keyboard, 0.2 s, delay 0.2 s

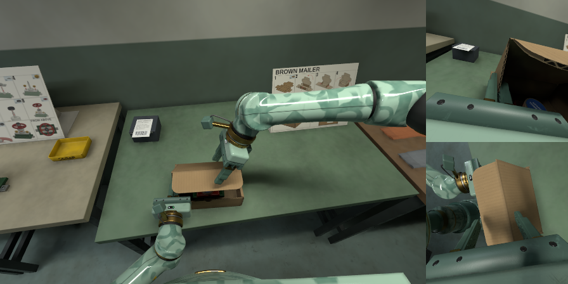R 14 444 277, -38 92 -12, -7 10 99, 71. L -130 561 299, -6 8 99, 100 2 6, 2. Base. Camera 671, 0 76 65, 100 0 0

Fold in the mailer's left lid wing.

R> a17 f20 s1 L> z18
